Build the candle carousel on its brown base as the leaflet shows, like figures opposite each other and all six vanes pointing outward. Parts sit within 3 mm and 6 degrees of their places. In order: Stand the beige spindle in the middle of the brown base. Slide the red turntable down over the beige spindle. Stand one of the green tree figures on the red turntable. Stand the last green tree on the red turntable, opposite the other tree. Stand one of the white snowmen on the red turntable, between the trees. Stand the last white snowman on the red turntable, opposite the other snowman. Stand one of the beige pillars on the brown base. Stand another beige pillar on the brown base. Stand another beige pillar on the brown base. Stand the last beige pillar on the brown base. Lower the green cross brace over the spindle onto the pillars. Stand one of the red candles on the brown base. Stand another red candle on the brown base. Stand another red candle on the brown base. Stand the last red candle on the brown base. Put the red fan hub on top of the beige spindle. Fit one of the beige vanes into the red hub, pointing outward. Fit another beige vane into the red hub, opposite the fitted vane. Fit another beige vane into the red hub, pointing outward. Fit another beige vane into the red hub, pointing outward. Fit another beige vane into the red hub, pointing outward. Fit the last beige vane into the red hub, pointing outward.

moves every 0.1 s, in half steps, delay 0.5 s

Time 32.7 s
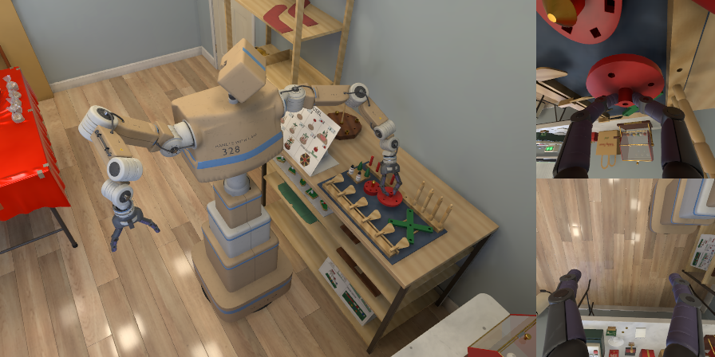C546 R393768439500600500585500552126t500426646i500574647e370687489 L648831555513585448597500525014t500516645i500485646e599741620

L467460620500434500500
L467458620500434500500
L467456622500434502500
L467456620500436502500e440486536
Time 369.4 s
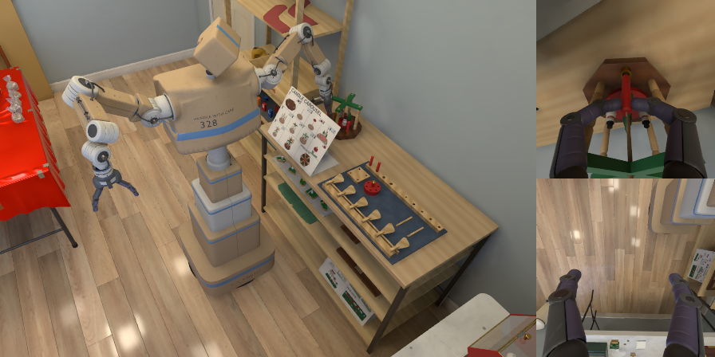C546 R365767480500600500586500551126t500426646i500574647e343686529 L590825695526596506481499598009t500514629i500488630e541710697

hold
L498504500
L496508500
hold
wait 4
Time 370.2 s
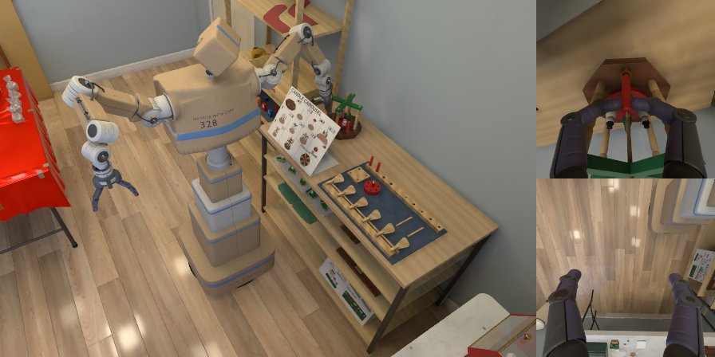C546 R365767480500600500586500551126t500426646i500574647e343686529 L590826695526596506481499598009t500514629i500489630e542711697

L500498502
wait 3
L498500502
hold
L500502500
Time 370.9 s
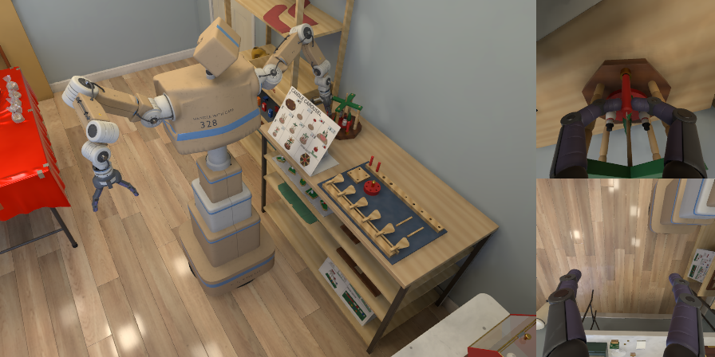C546 R365767480500600500586500551126t500426646i500574647e343686529 L590826695526596506481499598009t500514629i500489630e542711697

hold
L498500500
L498500502
hold
L498500500
L498504500
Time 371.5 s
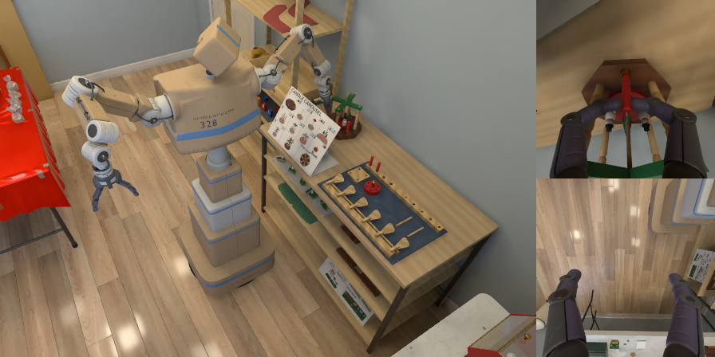C546 R365767480500600500586500551126t500426646i500574647e343686529 L590827696526596506481499598009t500514629i500489630e542712697

L498506500
L500508500
L498508500
L498508502
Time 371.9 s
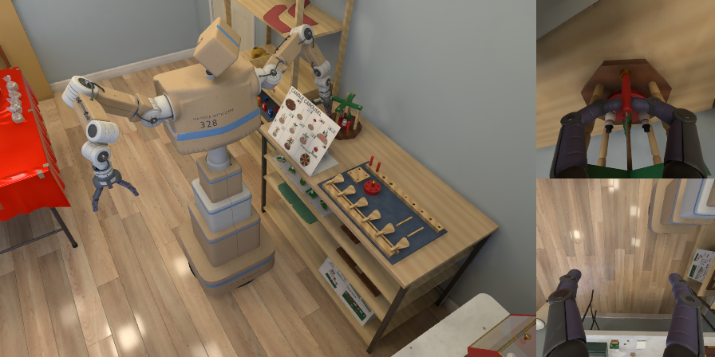C546 R365767480500600500586500551126t500426646i500574647e343686529 L590827696526596506481499598009t500514629i500489630e542712697

L498508502
L498506500
L498502500
hold
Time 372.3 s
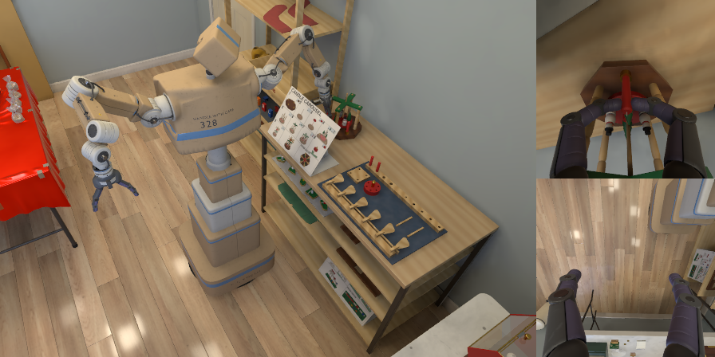C546 R365767480500600500586500551126t500426646i500574647e343686529 L590829695526596506481499598009t500514629i500489630e543713697

hold
Lt500497499i500505497
Lt500500499i500501500
Lt500502500i500498500
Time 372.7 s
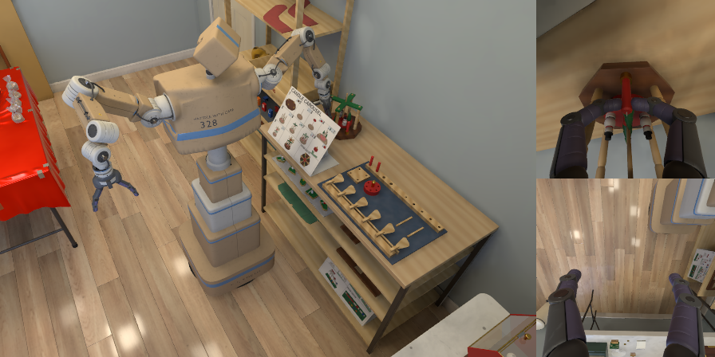C546 R365767480500600500586500551126t500426646i500574647e343686529 L590831695526596506481499598009t500514629i500489630e544715697

Lt500504500i500496500
Lt500508502i500491500
Lt500507500i500491500
Lt500503500i500494500
Li500498500
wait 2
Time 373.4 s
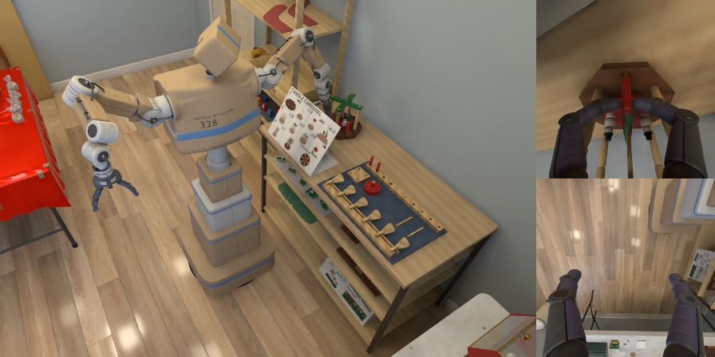C546 R365767480500600500586500551126t500426646i500574647e343686529 L590831695526596506481499598015t500517630i500486630e544715697

L498496500
L496490500
L494480500
L492470500
L490456498
L490442494
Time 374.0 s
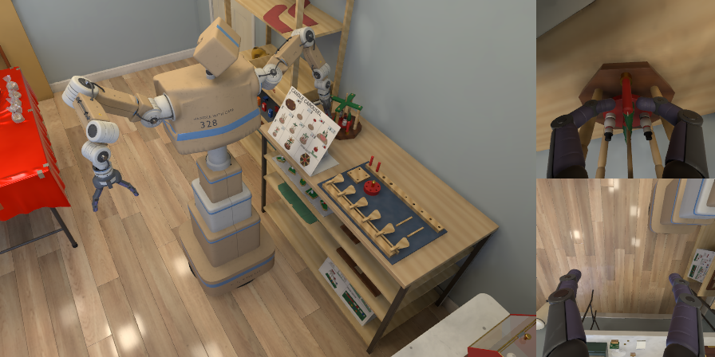C546 R365767480500600500586500551126t500426646i500574647e343686529 L590831695526596506481499598026t500522630i500479630e544715697

L496426490500502500500
L502412484500504500500
L513412470500508500500
L527422451500512498500
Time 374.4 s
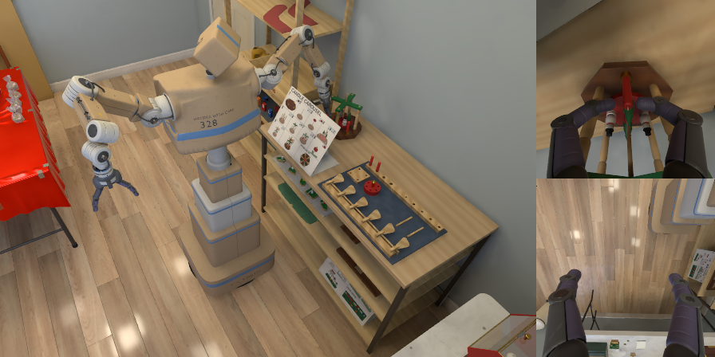C546 R365767480500600500586500551126t500426646i500574647e343686529 L589828695526596506481499598026t500522630i500479630e542712697

L542446433500516498500
L554474415498520498500
L560500402498522498500
L563516396500522496500
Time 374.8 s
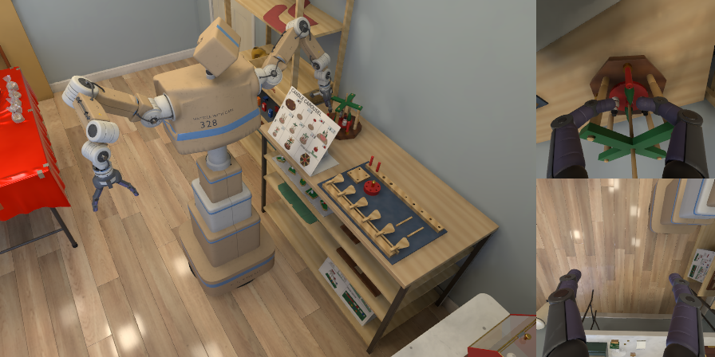C546 R365767480500600500586500551126t500426646i500574647e343686529 L588814693526596506482498598026t500522630i500479630e536702696

L561526398500522496500
L561534396498524494500
L560536398498524494500
L562536400498524494500
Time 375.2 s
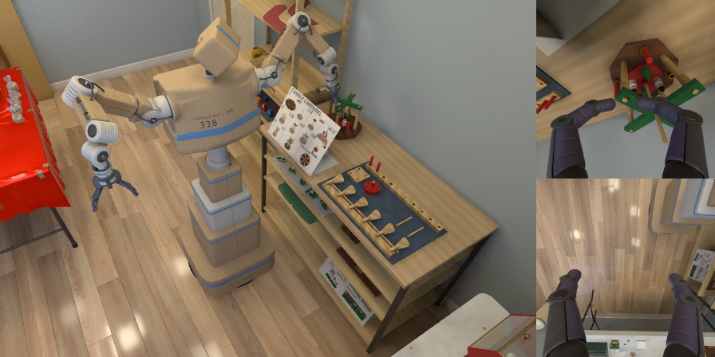C546 R365768480500600500586500551126t500426646i500574647e343686529 L596802680528596504493498600026t500522630i500479630e539696691

L562536398498522494500
L562534400498522494500
L562530400500522494500
L564530398500524494500
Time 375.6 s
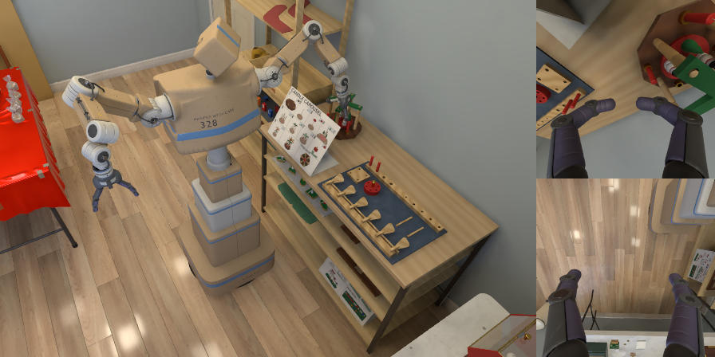C546 R366768480500600500586500551126t500426646i500574647e343686529 L609807659530595498509499600026t500522630i500479630e554704684

L562530400498522494500
L558532403498522494500e526610407
L550530411498520496500
L542524425500518494500
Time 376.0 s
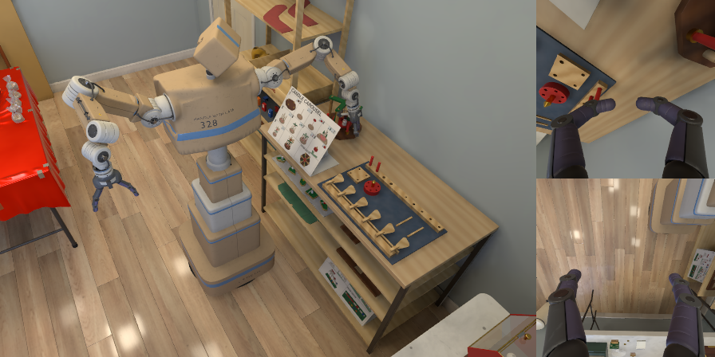C546 R365767480500600500586500551126t500426646i500574647e343686529 L622815638532595492525500597026t500522630i500479630e566720676

L529516451500512494500
L517506474
L508500490500502496500
L504500496
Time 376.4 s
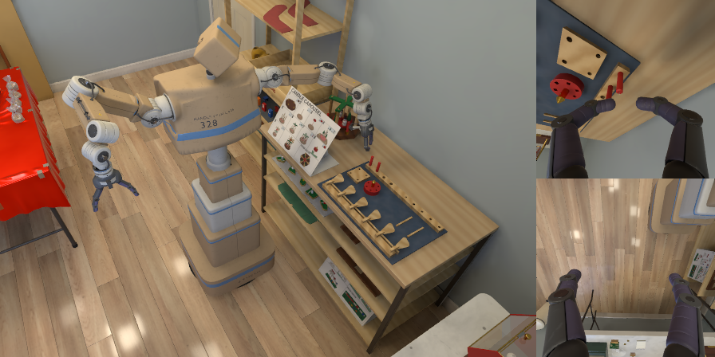C546 R366767480500600500586500551126t500426646i500574647e343686529 L635822617532594486540500592026t500522630i500479630e573746662

hold
hold
L498496502500500500500
L498496502
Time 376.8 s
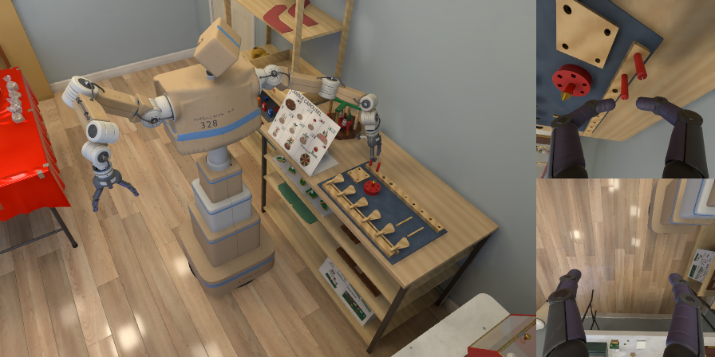C546 R366767480500600500586500551126t500426646i500574647e343686530 L641827606532593482548500588026t500522630i500479630e575752647

hold
hold
hold
hold
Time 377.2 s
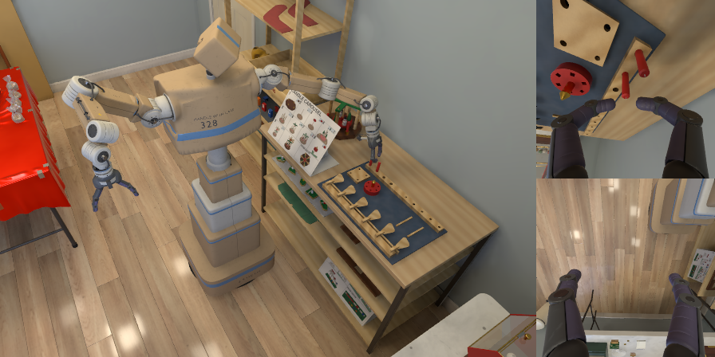C546 R365767480500600500586500551126t500426646i500574647e343686530 L642827605533593482549500587026t500522630i500479630e575752646

L496494502
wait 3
L500502500t500498499i500502499
L502510498t500496498i500505498
L506520496t500498500i500501500
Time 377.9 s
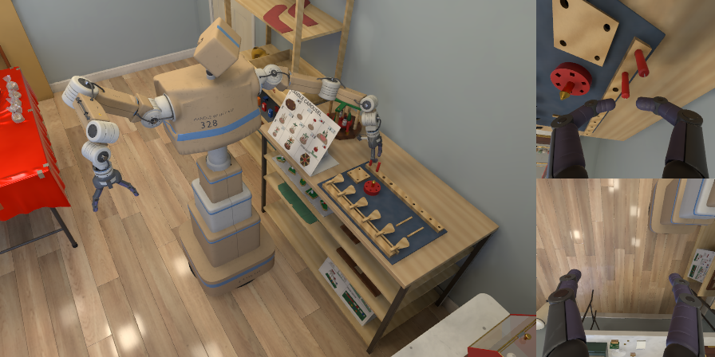C546 R365767480500600500586500551126t500426646i500574647e343686530 L642827605532593482549500587026t500522630i500479630e575752646

L508526494t500497500i500504499
L510530494t500501501i500499501
L510528494
L506520496i500498501
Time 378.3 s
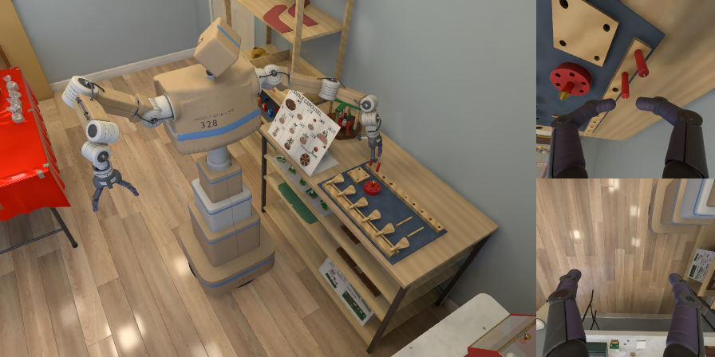C546 R365767480500600500586500551126t500426646i500574647e343686530 L642828605532593482549500587024t500521630i500480630e575752646

L502508498
L500502500
hold
hold
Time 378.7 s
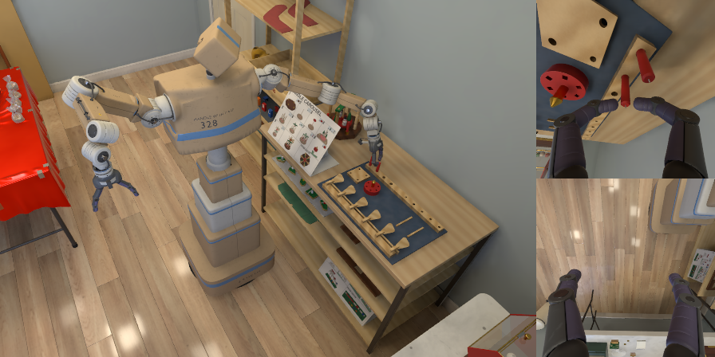C546 R365767480500600500586500551126t500426646i500574647e343686530 L644834603532593482549500587020t500519630i500482630e575754640

hold
hold
Lt500494500i500504500
hold
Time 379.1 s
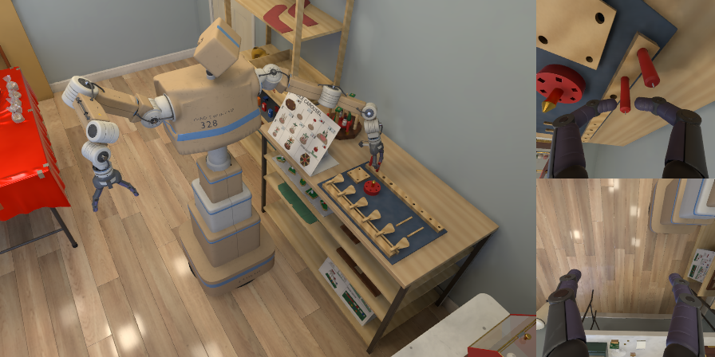C546 R365767480500600500586500551126t500426646i500574647e343686530 L646837603532593482549500587022t500520630i500481630e574755634

Li500505500
Lt500497500i500505500
Li500505500
Lt500502500i500501500
Lt500500499i500503498
Lt500497497i500507496
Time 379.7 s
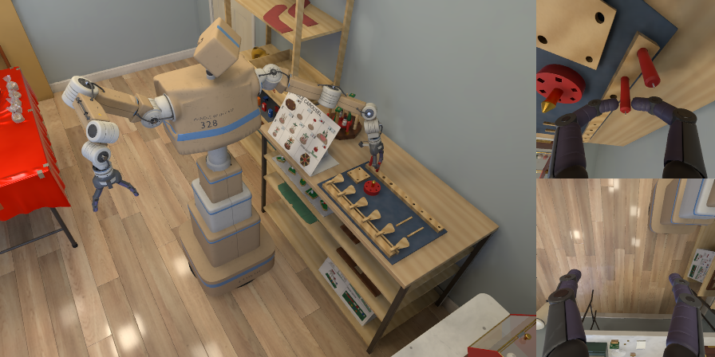C546 R365767480500600500586500551126t500426646i500574647e343686530 L646837603533593482549500587014t500515630i500484630e574755633

Lt500494496i500508495
Lt500495497
Lt500494498i500508497
hold
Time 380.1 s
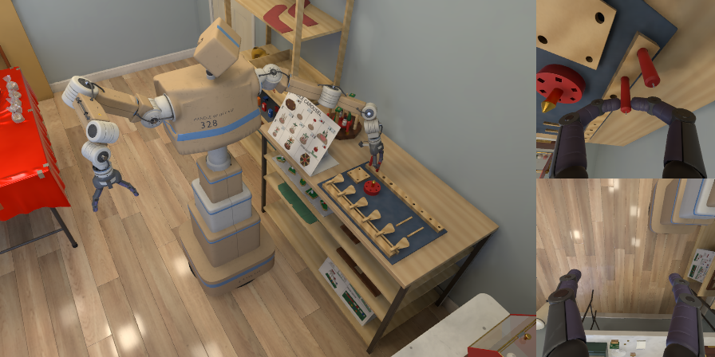C546 R365767480500600500586500551126t500426646i500574647e343686530 L646837603533593482549500587012t500515630i500487631e574755633

hold
Lt500494497i500509495
hold
hold
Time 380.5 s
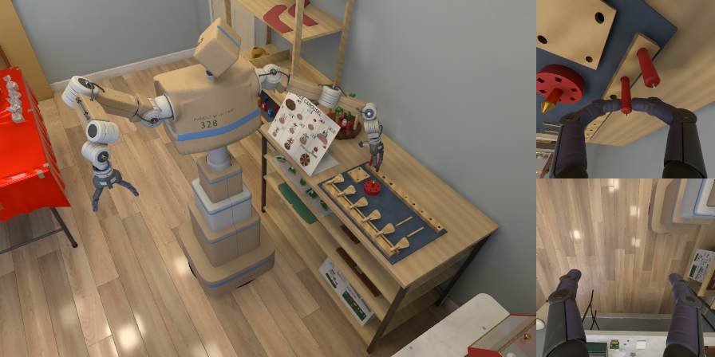C546 R365767480500600500586500551126t500426646i500574647e343686530 L646837603532593482549500587009t500514629i500488629e574755633

L496494500
L496490500
L496484502
L496480504
L496476504
L496476502
L496476502
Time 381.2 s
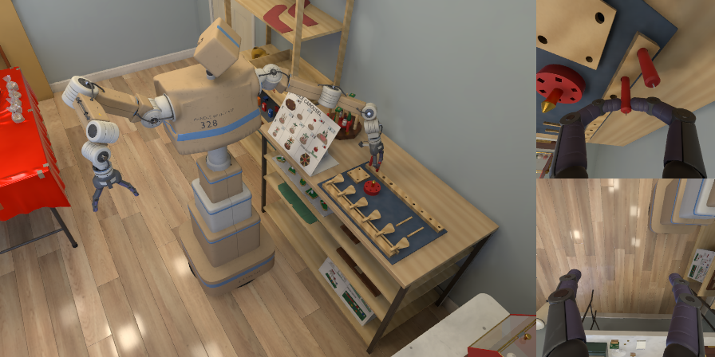C546 R365767480500600500586500551126t500426646i500574647e343686530 L646837603532593482549500587009t500513629i500488630e574755633

L498474500
L496474500
L496476500
L496478502
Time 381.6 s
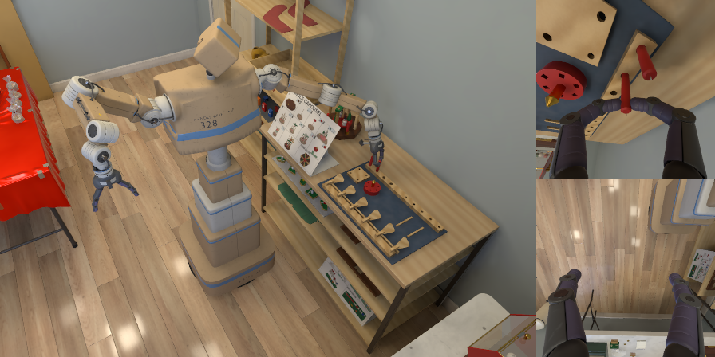C546 R365767480500600500586500551126t500426646i500574647e343686530 L646833603533593482549500587009t500513629i500488630e575754636

L496480502
L498484502
L498490500
hold
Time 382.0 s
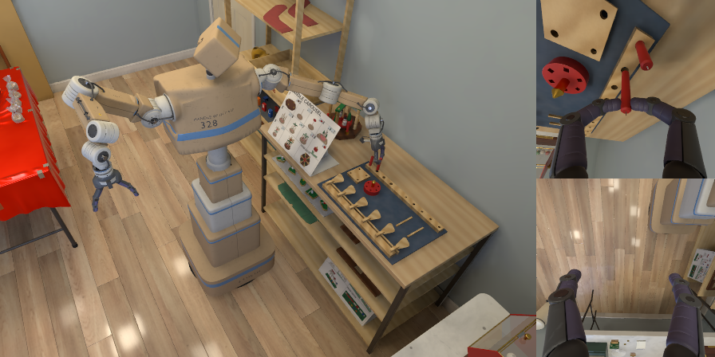C546 R365767480500600500586500551126t500426646i500574647e343686530 L646829603533593482549500587009t500513629i500488630e575752638

hold
hold
B498503500
B493512501
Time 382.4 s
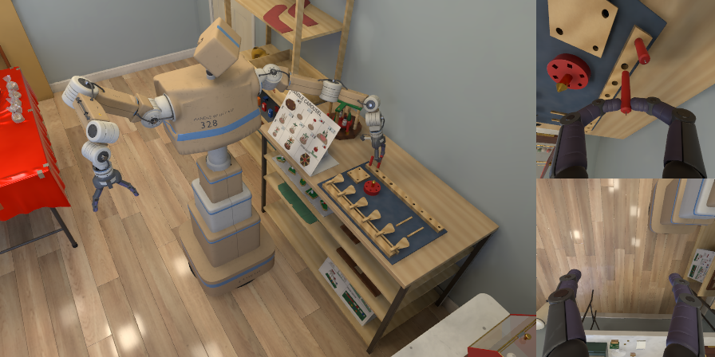C546 R365767480500600500586500551126t500426646i500574647e343686530 L646826603533593482549500587009t500513629i500488630e576750639

B487524503
B482533504
L502502510 B480537504
B480536504
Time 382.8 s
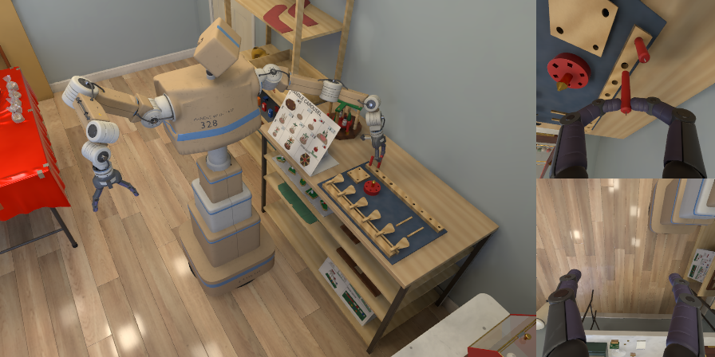C546 R365767480500600500586500551126t500426646i500574647e343686530 L646825603533593482549500587009t500513629i500488630e576750639

B483530503
B490517502
hold
hold
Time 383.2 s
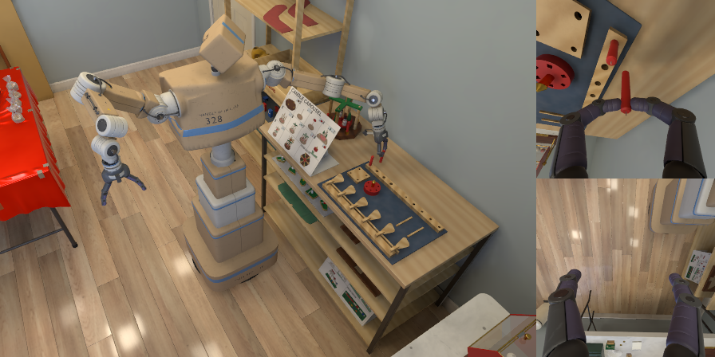C546 R372767490500600500586500551126t500426646i500574647e348686538 L652825615533593482548500588009t500513629i500488630e580750649

hold
hold
hold
hold
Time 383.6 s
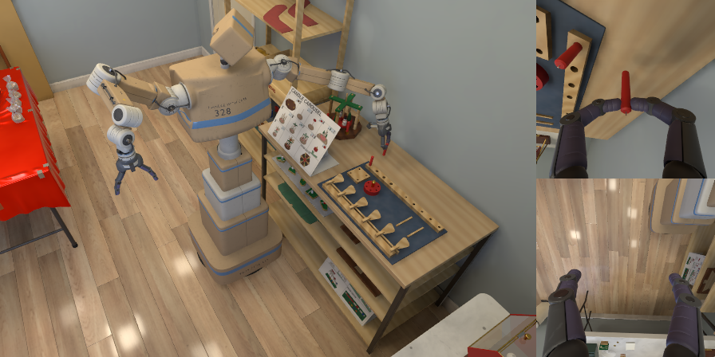C546 R380767500500600500585500552126t500426646i500574647e356686548 L658826627533593482547500588009t500513629i500488630e587750661

hold
hold
hold
L496496502
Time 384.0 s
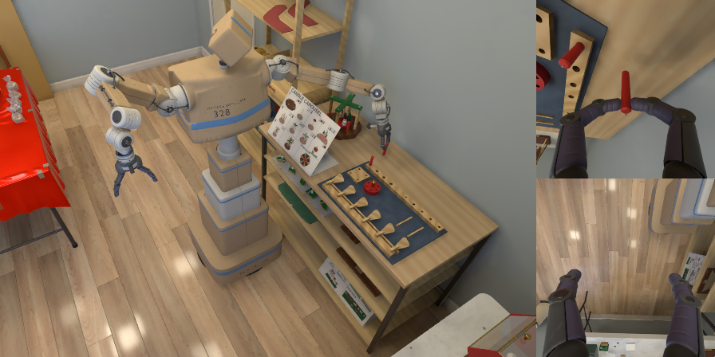C546 R379768499500600500585500552126t500426646i500574647e356686548 L657825626533593483547500588009t500513629i500488630e587750661

hold
L486492508500502500500
L474486516500506500500
L456474532500510500500
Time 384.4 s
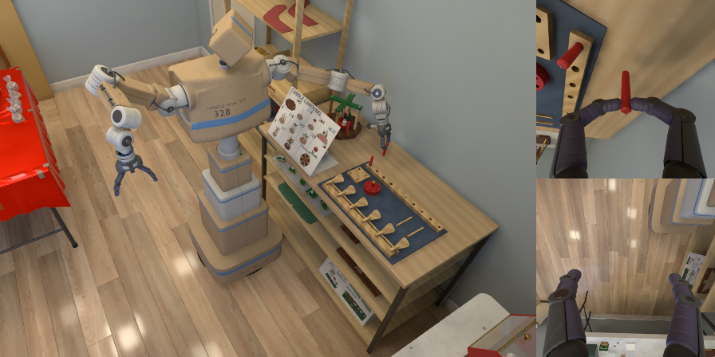C546 R379768499500600500585500552126t500426646i500574647e356686548 L657825626533593483547500588009t500513629i500488630e587750662

L440466551498516500500
L431454569498522500500
L427446581500526500500
L431438589500528500500
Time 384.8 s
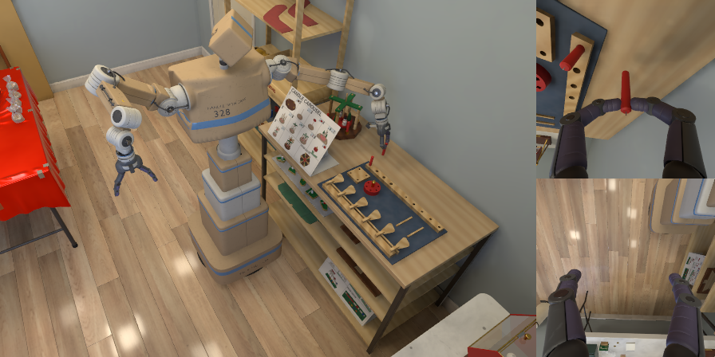C546 R379767499500600500585500552126t500426646i500574647e356686548 L656825627533593483548500588009t500513629i500488630e587750663

L437436593500528502500e451350566
L445430598498526504500e440378555
L453426602498526504500
L459424602498526502500
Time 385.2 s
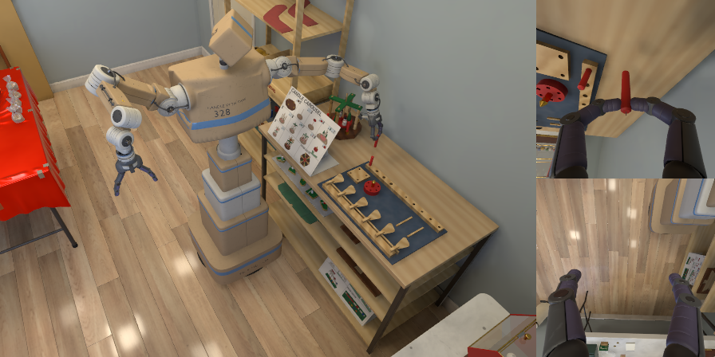C546 R379767499500600500585500552126t500426646i500574647e356686548 L645818638531592479558499581009t500513629i500488630e584744684

L463422600498526500500
L465420598498524500500
L467418596500524502500
L467420594500524502500
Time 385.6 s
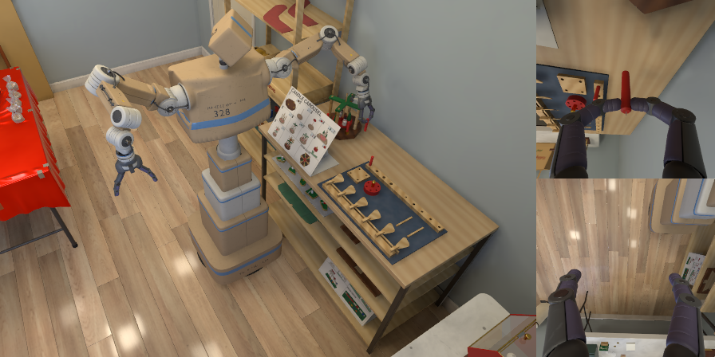C546 R379768499500600500585500552126t500426646i500574647e356686548 L633805656527593474572499569009t500513629i500488630e574716700

L467422598500526500500
L465436602500526500500
L463458604500526500500
L463494600500526500500
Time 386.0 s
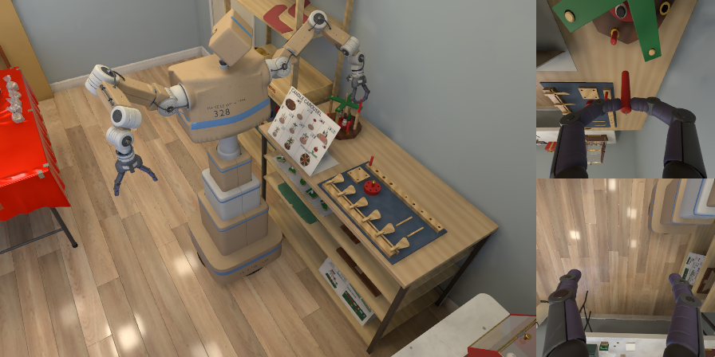C546 R379767499500600500585500552126t500426646i500574647e356686548 L625790676522593469583499556008t500513629i500488630e560701708

L467532590500522500500
L473568574500518500500
L477594562500516500500
L480610546500512500500
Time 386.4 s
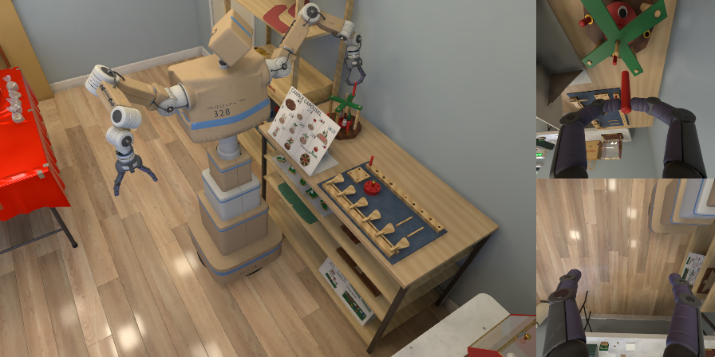C546 R379768499500600500585500552126t500426646i500574647e356686548 L618776696516593466591499541008t500513629i500488630e550693709

L484612536502508500500
L488604526502506500500
L490594520502504500500
L492578512502504498500
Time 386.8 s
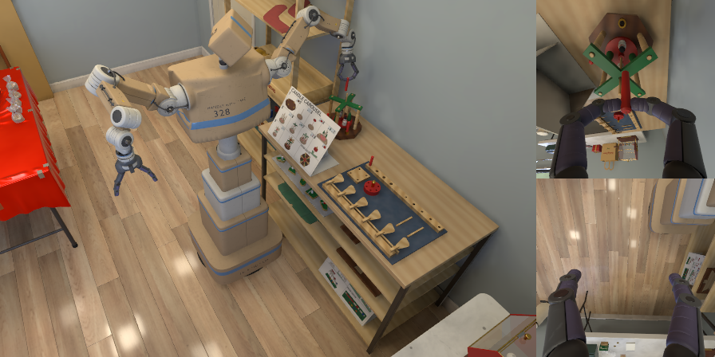C546 R379767499500600500585500552126t500426646i500574647e356686548 L611785713511592463596499527008t500513629i500488630e550696712

L494564510
L496550508
L498540504502500500500
L498526502
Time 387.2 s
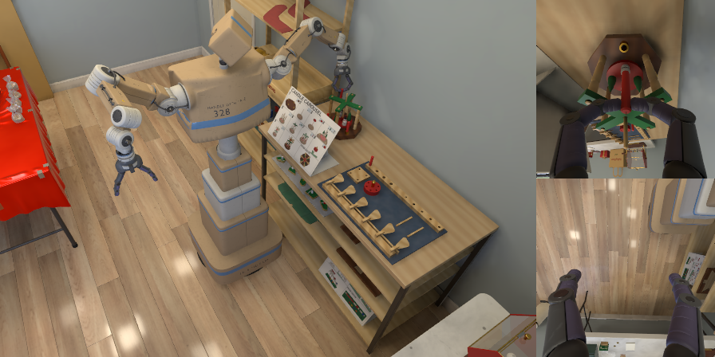C546 R379767499500600500585500552126t500426646i500574647e356686548 L609808720508592462598500520009t500513629i500488630e556711717

L496514502
L496506502
L498502502
hold
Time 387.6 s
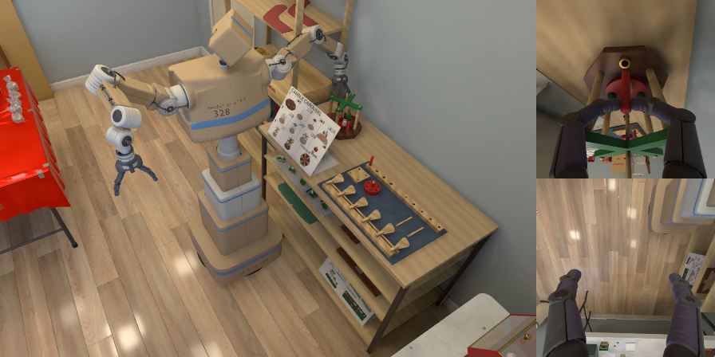C546 R379767499500600500585500552126t500426646i500574647e356686548 L608821721508592463598499519009t500513629i500488630e558722718

hold
hold
hold
hold
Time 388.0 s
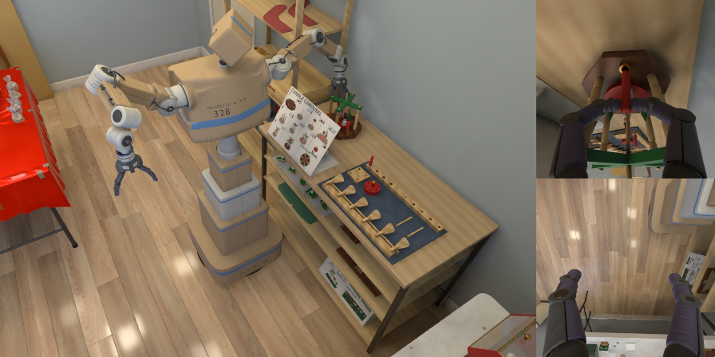C546 R379767499500600500585500552126t500426646i500574647e356686548 L608824722508593463598499519009t500513629i500488630e559725718

hold
hold
hold
hold
L498498498
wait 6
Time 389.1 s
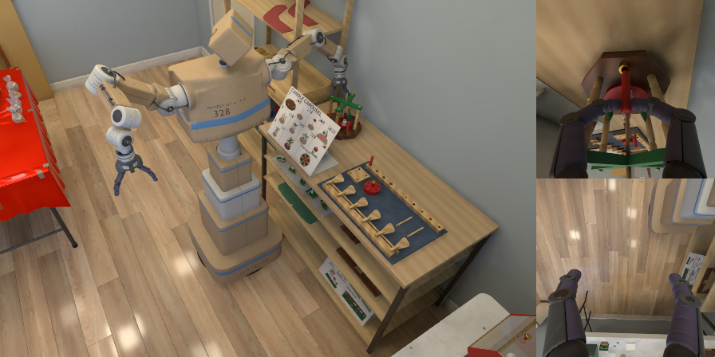C546 R379767499500600500585500552126t500426646i500574647e356686548 L608825722508593463598499519009t500513629i500488630e559726718

L496500502
L496502504
L496502502
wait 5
L498498502
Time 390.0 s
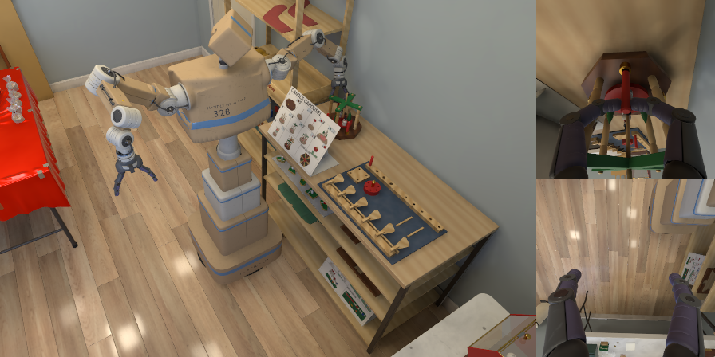C546 R379767499500600500585500552126t500426646i500574647e356686548 L608826722508593463598499519009t500513629i500488630e559726718

hold
L498500500
L498500500
L498500500
L498500500
hold
L498500500
